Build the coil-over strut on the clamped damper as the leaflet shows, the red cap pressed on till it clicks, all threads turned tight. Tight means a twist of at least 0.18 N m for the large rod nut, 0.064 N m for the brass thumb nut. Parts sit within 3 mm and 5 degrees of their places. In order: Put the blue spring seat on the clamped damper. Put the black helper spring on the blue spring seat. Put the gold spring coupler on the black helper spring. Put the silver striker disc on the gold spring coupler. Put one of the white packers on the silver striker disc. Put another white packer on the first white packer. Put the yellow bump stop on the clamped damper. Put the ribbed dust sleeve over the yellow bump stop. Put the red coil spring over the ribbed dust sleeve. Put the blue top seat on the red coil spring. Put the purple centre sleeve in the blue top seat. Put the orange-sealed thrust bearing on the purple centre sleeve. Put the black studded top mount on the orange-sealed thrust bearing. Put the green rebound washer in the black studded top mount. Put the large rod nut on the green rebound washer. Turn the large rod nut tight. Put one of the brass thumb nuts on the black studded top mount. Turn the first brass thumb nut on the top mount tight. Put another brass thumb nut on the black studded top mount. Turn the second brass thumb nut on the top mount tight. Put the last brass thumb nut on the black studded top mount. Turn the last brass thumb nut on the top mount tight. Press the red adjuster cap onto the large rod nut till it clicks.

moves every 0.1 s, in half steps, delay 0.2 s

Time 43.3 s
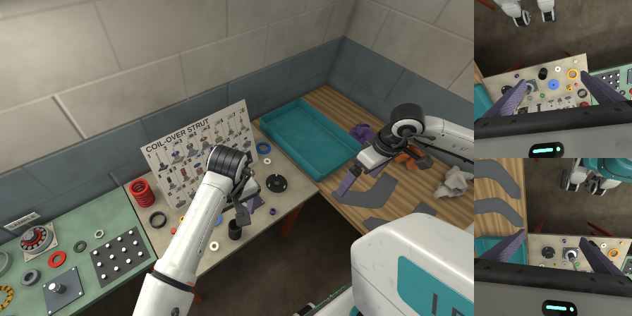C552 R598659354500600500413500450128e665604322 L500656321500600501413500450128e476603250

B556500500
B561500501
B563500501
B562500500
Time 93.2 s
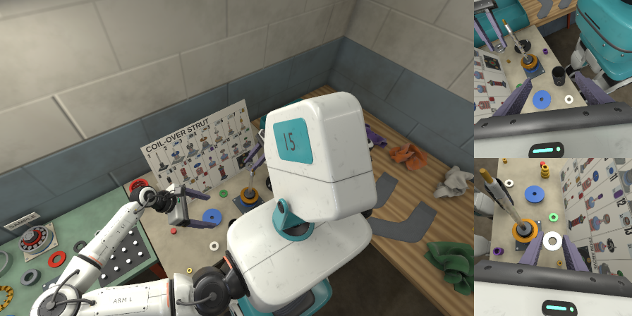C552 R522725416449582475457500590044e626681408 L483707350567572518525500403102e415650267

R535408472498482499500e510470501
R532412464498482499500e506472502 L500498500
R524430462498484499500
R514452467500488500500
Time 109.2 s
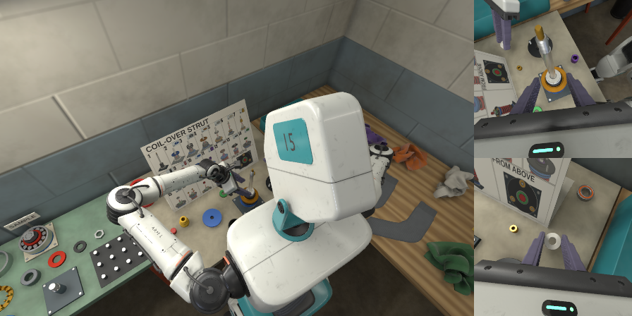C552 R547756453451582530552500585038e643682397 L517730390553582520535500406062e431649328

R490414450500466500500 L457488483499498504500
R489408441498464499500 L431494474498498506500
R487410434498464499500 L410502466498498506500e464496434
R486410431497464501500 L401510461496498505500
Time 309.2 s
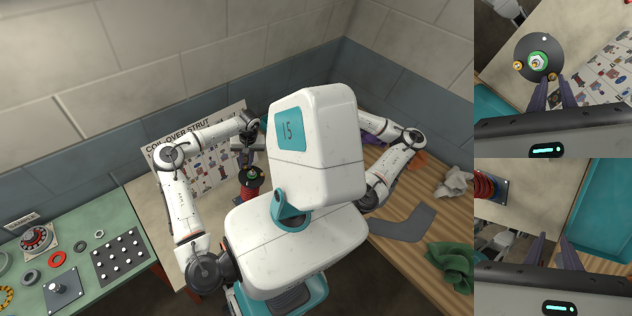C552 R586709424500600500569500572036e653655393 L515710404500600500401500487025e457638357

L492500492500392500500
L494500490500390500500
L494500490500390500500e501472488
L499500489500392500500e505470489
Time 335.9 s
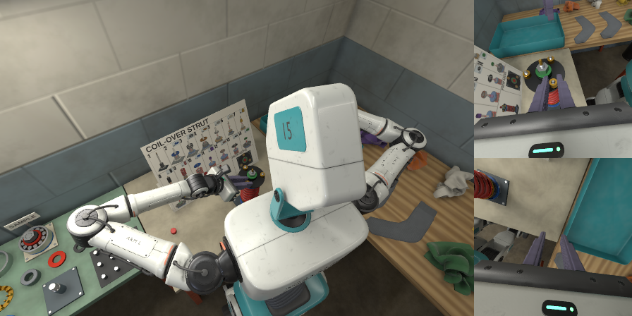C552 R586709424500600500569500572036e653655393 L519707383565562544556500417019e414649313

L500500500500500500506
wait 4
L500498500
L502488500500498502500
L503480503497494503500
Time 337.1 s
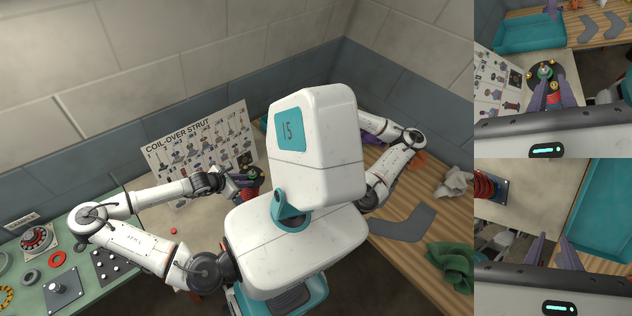C552 R586709424500600500569500572036e653655393 L519704383560565546562499421025e415645315

L497500503473438518500
L495502503471436515500e590434583
L494504500470438511500
L494504499469438509500
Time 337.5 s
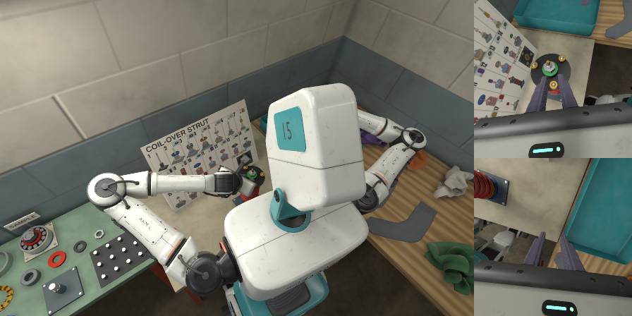C552 R586709424501600500569500572036e653655393 L519704384529580553588500452025e427635332

L495504497466438504500e570472543
L497504495467438500500
L499504489468438496500
L502504486469440492500
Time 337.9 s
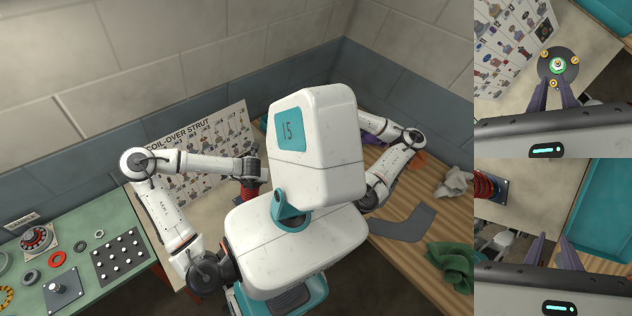C552 R586709424500600500569500572036e653655393 L517705384501592539600500498025e445626344

L503504488470440488500
L504504493472440487500
L505502497479438486500
L506502500485436488500
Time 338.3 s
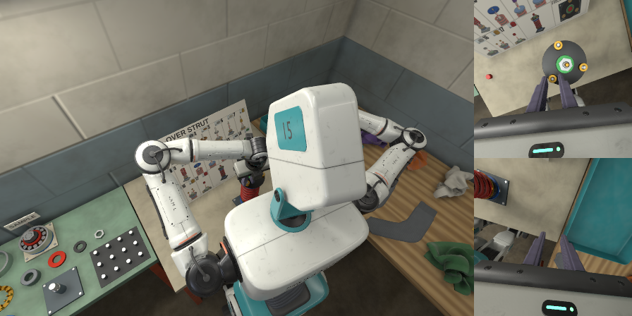C552 R586709424500600500569500572036e653655393 L518706381494599514590500543025e451626349

L504502501492434492500
L501500502497434497500
L501500502500444500500
L503502503500460500500
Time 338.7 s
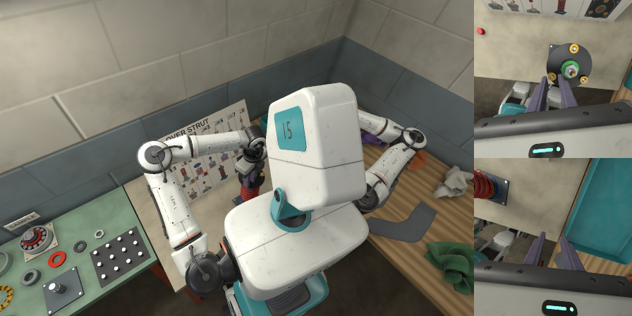C552 R586709424500600500569500572036e653655393 L519706381500600500559500581025e451628350

L502512500500478500500
L500520500500490500500
L499518498500498500500
hold
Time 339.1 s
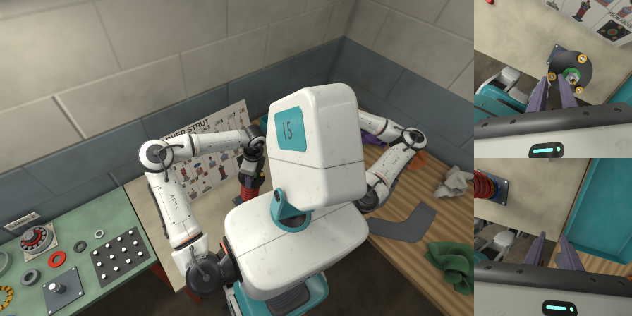C552 R586709424500600500569500572036e653655393 L519707382500600500531500595025e453626350

L498518500
hold
L499518498496502501485
hold
hold
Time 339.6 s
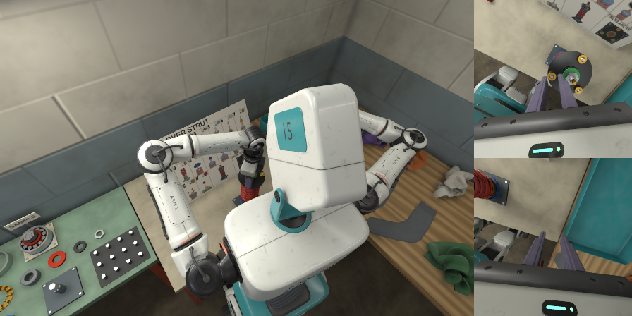C552 R586709424500600500569500572036e653655393 L519707382500600501529499596025e452626350

hold
hold
hold
hold
L500518502
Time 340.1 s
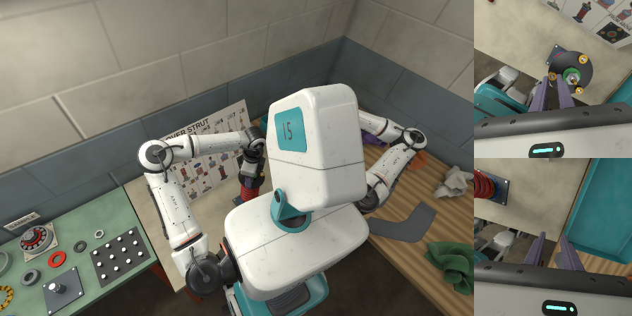C552 R586709424500600500569500572036e653655393 L519707381500600501529499596019e452626350

L500518502498510500500
L498518500500548500500
L497518497500590498500e490524506
L497516497499610498500
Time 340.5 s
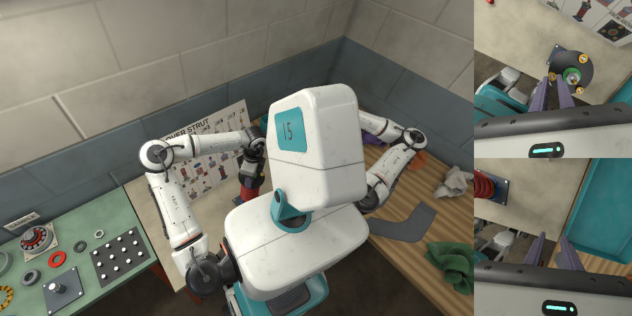C552 R586709424500600500569500572036e653655393 L519707381499600500536501593019e453627350

L496514499498614500500
L496514501500616500500
L495514503500616498500
L495514503499616498500
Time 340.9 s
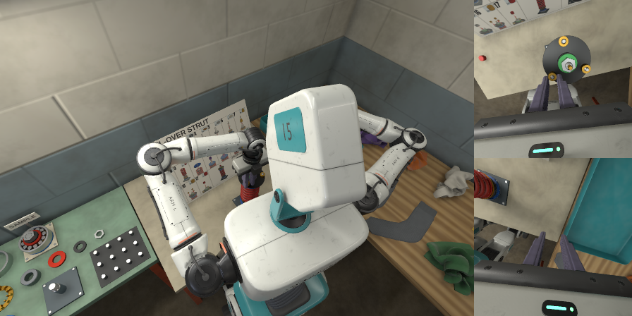C552 R586709424500600500569500572036e653655393 L518708380499600500592501540019e451631351

L497514505499616498500
L496514507500616498500
L498514508500614498500
L500514508500614500500
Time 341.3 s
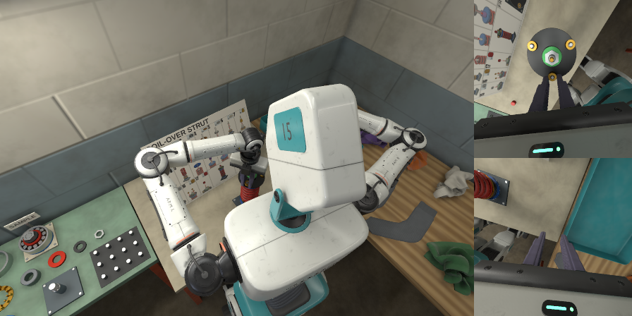C552 R586709424500600500569500572036e653655393 L516708380499600500590501457019e448637352

L502514509498616500500e499522506
L504514509499616498500
L504514509500616498500
L506512508500616498500
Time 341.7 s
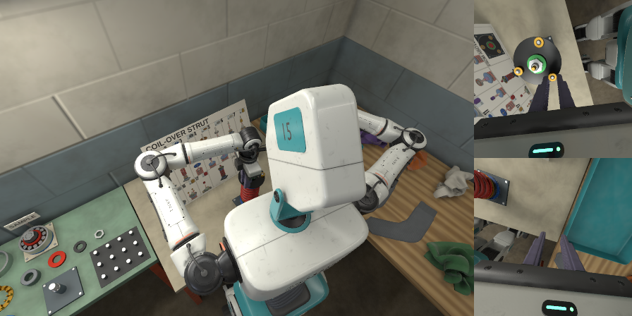C552 R586709424500600500569500572036e653655393 L515708381499600500528500404019e447642353

L508512508500606500500
L507512504500568500500
hold
hold
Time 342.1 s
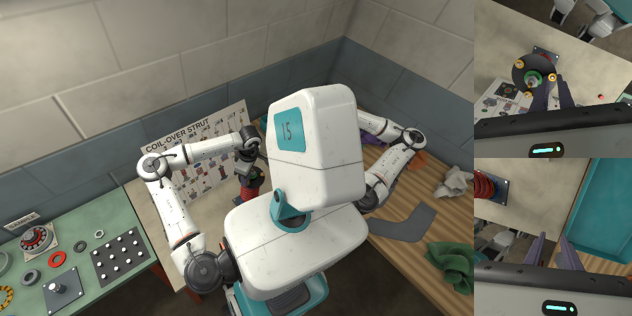C552 R586709424500600500569500572036e653655393 L515708383499600500453500412019e447646354

hold
L500500500500500500500
hold
hold
hold
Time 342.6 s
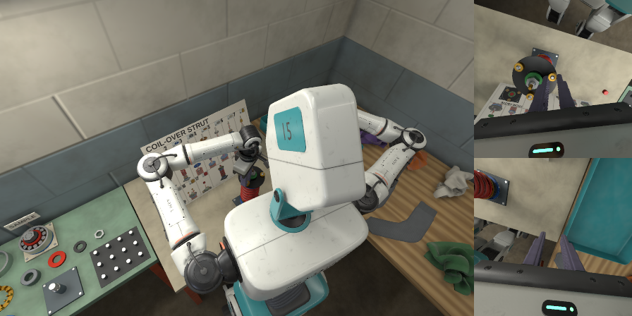C552 R586709424500600500569500572036e653655393 L515708383499600500449500414019e447646354

L502500500500500500510
L502500500500500500506
hold
hold
hold
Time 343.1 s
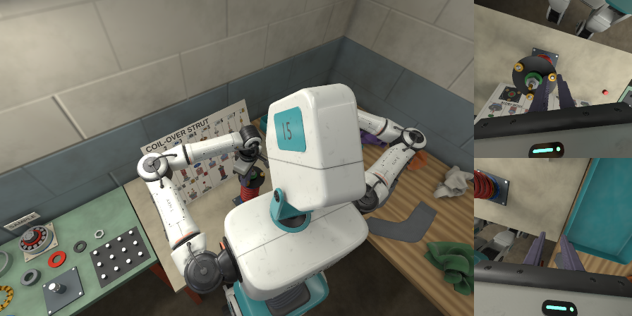C552 R586709424500600500569500572036e653655393 L515708383499600500449500414019e447646354

hold
L498504501500486498500
L492508498500442498500
L489512495500404500500
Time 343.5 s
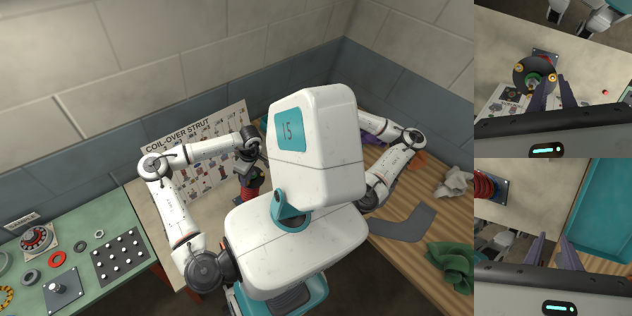C552 R586709424500600500569500572036e653655393 L516708383500600500450500413024e447646354

L496506491500390500500
L501502488500388500500
L503500488500388500500
L504500491500388500500
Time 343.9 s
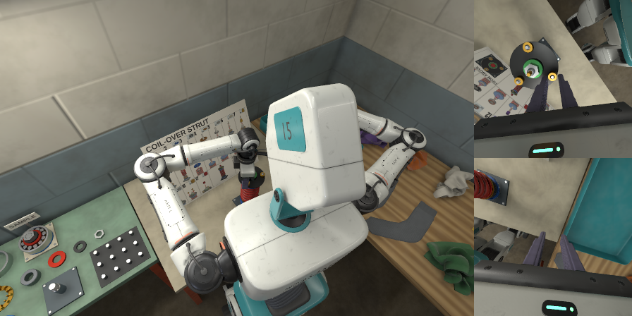C552 R586709424500600500569500572036e653655393 L514709382500600500517500402025e445645353

L506500491500388500500e505472495
L510500494500388500500
L512500495498388500500
L511500497500388500500
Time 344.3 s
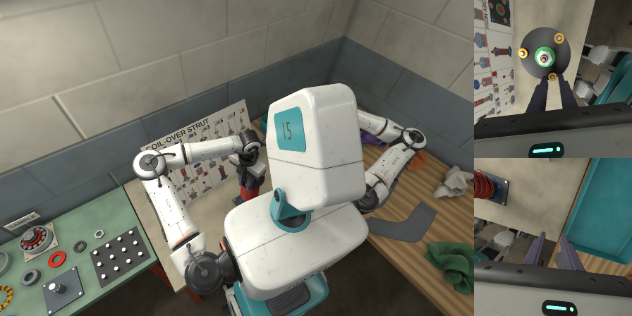C552 R586709424500600500569500572036e653655393 L516709380499600500585501448025e446640352

L510500501500388500500
L512500503500388500500
L511500505500386500500
L508500508500388500500
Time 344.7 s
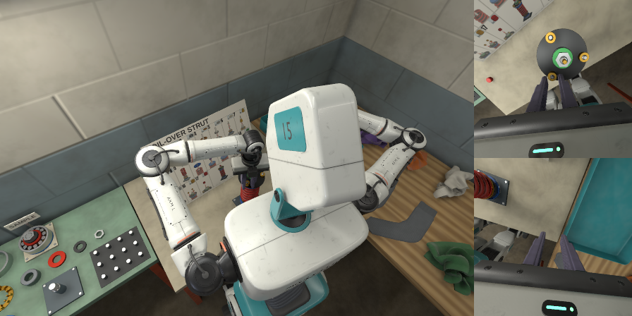C552 R586709424500600500569500572036e653655393 L518709379500600500596500529025e448635352

L501500511500388500500e512470493
L498500510500404500500
L496500507500448500500
hold
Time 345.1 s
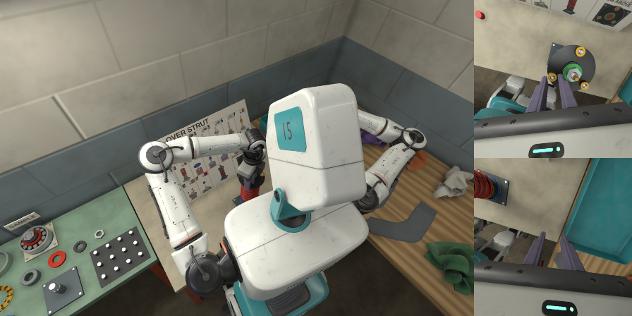C552 R586709424500600500569500572036e653655393 L519709381500600500543500590025e452629351

hold
L500500502502500500485
hold
hold
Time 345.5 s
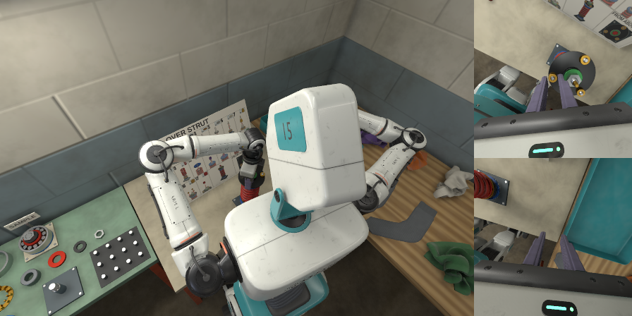C552 R586709424500600500569500572036e653655393 L519710381500600499530501596024e452628350

hold
L498500501500504500500
L498500500500540500500
L497500497500584500500
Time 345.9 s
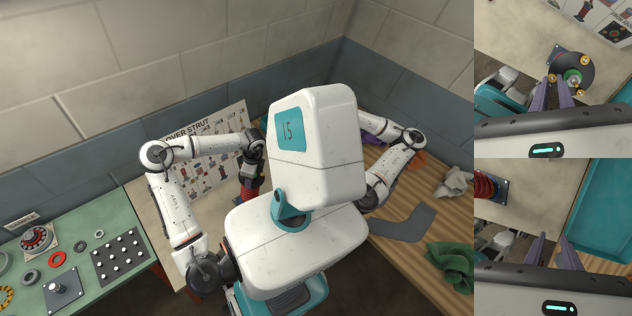C552 R586709424500600500569500572036e653655393 L519710381500600500530500595019e452628350

L495500497500606500500
L493500496500612500500
L492500498500614500500
L494500500500612500500
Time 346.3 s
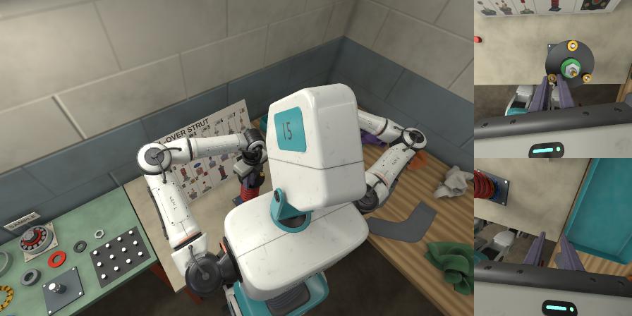C552 R586709424500600500569500572036e653655393 L518710380500600500579500561019e450632351

L493500502500612500500
L493500504500612500500
L495500505500612500500
L494500507500612500500e492514500
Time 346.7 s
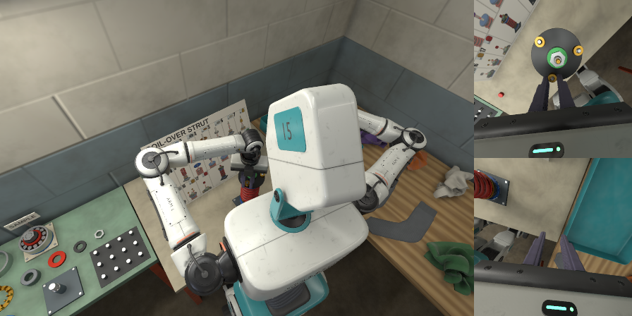C552 R586709424500600500569500572036e653655393 L517710380500600500598500480019e448638352

L496500507500612498500
L498500508500612498500
L500500508500612498500
L502500509500612498500
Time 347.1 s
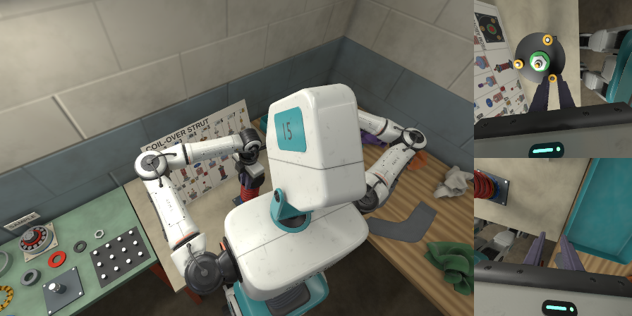C552 R586709424500600500569500572036e653655393 L515710381500600500550500414019e446642353

L502500507500612500500
L504500507500610500500
L505500505500574498500
L504500501500530498500
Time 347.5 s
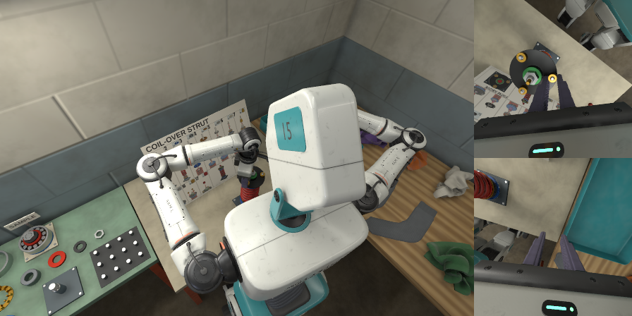C552 R586709424500600500569500572036e653655393 L515710383499600500469500405019e446646354

hold
hold
L502500500500500500510
L502500500500500500506
hold
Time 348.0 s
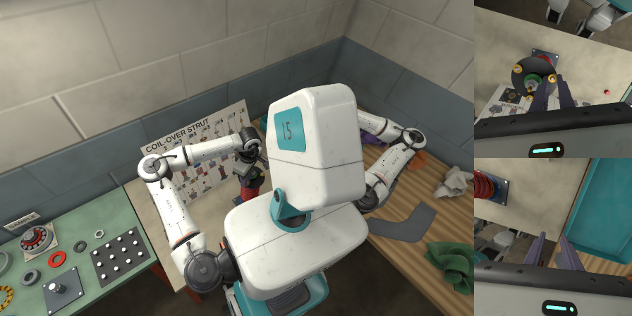C552 R586709424500600500569500572036e653655393 L516710383500600500448500415019e447648354

hold
L503500503500496498500
L498500500500460500500
L492500498500416500500
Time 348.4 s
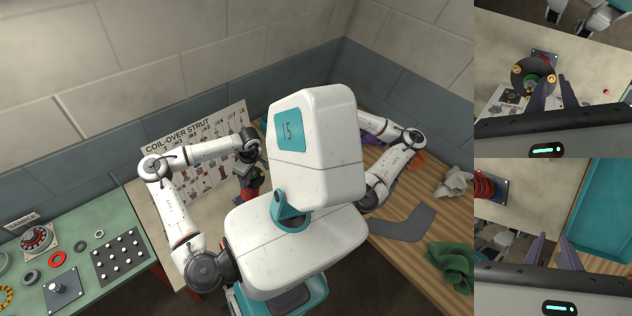C552 R586709424500600500569500572036e653655393 L516710383500600500447500415025e447648354

L489500495500392500500e490480489
L494502492500386500500
L501500488502386500500
L505500489502388500500
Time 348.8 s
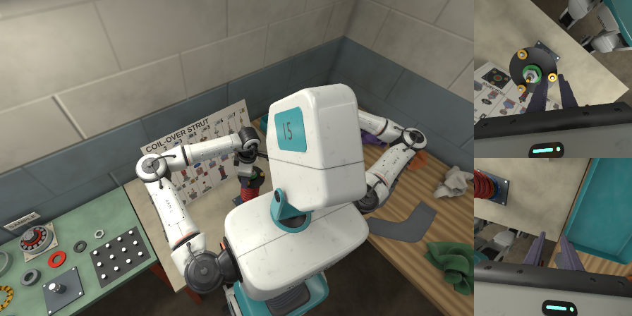C552 R586709424500600500569500572036e653655393 L515710382500600500496500400025e446646353

L506500491500388500500
L508500492500388500500
L510500494500388500500
L512500495500388500500e509470496
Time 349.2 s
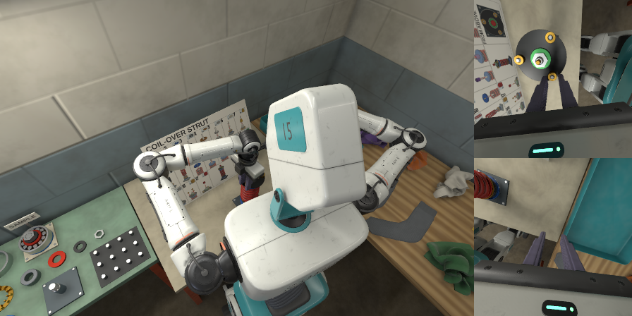C552 R586709424500600500569500572036e653655393 L515710380500600500572501431025e446641352

L513500499500388500500
L512500501500388500500
L509500504500388500500
L509500506500388500500
